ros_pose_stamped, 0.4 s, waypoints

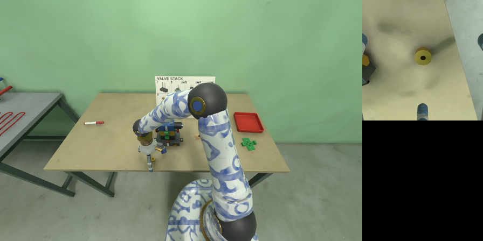R 359 317 57, 0 1 -100, -59 81 1, 142, tips 0 -82 147, 71 41 147, -70 40 147. Base. Head 0 48. Camera 19 151 732, 67 0 -74, 0 -100 0
pose: {position: {x: 0.3592, y: 0.3166, z: 0.0570}, orientation: {x: -0.310, y: 0.951, z: 0.004, w: 0.000}}
gripper: {position: 0.1421}
thumb: {thumb_x: 0.0000, thumb_y: -0.0818, thumb_z: 0.1465}
index: {index_x: 0.0709, index_y: 0.0408, index_z: 0.1469}
middle: {middle_x: -0.0699, middle_y: 0.0404, middle_z: 0.1467}
base: {forward: 0.0000, left: 0.0000, turn_left: 0.000}
head: {pan: 0.001, tilt: 0.839}

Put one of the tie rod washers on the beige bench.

pose: {position: {x: 0.3593, y: 0.3163, z: 0.0694}, orientation: {x: -0.267, y: 0.964, z: 0.003, w: 0.000}}
gripper: {position: 0.1292}
thumb: {thumb_x: 0.0000, thumb_y: -0.0689, thumb_z: 0.1464}
index: {index_x: 0.0624, index_y: 0.0358, index_z: 0.1469}
middle: {middle_x: -0.0619, middle_y: 0.0358, middle_z: 0.1466}
base: {forward: 0.0000, left: 0.0001, turn_left: 0.000}
